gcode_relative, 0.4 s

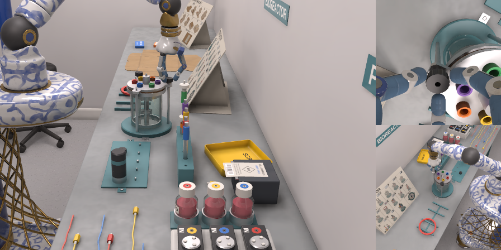R 516 149 199, -1 0 -100, -100 -5 1, 31, tips 0 -24 146, 20 12 147, -20 12 146. Base. Camera 702 -1297 668, -7 91 -41, 100 9 3

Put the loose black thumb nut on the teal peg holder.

G91 G1 X0.6 Y0.0 Z0.5 A-0.1 B-0.3 C-7.9 S31.0
